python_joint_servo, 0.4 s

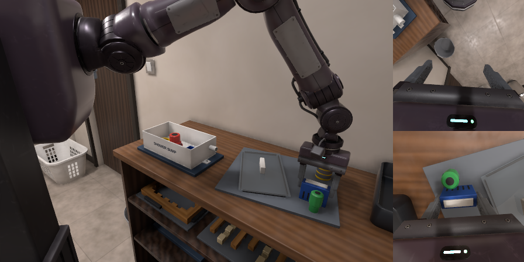R joints 38 123 -114 81 -21 33 110, -18 -717 57, 0 0 -100, 71 70 0, 69. L joints 127 8 -115 81 -78 39 159, 511 23 303, 0 0 -100, 0 100 0, 110. Torso joints 790. Base. Camera -477 -309 442, 91 -14 -38, -15 -99 0
right.servo_j([0.669, 2.144, -1.985, 1.422, -0.366, 0.581, 1.925])
right.gripper.move(0.069)
left.servo_j([2.217, 0.141, -2.005, 1.410, -1.362, 0.681, 2.769])
left.gripper.move(0.110)
torso.move(0.790)
base.move(0.000, 0.000, 0.000)

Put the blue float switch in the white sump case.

right.servo_j([0.555, 2.274, -1.849, 1.502, -0.424, 0.648, 1.852])
right.gripper.move(0.059)
left.servo_j([2.217, 0.144, -2.006, 1.412, -1.362, 0.681, 2.768])
